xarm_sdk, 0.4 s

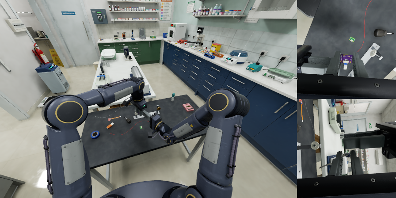R 511 -25 1036, 80 60 0, 0 0 100, 16. L 513 11 1045, 1 -1 -100, 80 60 0, 25. Base. Camera 58 -8 1540, 77 -7 -64, -9 -100 0
right.set_servo_cartesian([510.9, -25.5, 1036.4, 90.0, 0.3, 126.8])
right.set_gripper_position(124)
left.set_servo_cartesian([513.0, 10.8, 1045.0, -179.9, 0.8, 126.8])
left.set_gripper_position(191)
base.move(0.0, 0.0, 0.0)

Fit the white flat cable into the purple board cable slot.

right.set_servo_cartesian([511.3, -57.6, 1041.7, 93.7, 0.4, 126.8])
left.set_servo_cartesian([520.5, 41.4, 1043.7, -179.9, 0.7, 125.4])
left.set_gripper_position(0)
base.move(-0.1, 0.0, 0.0)
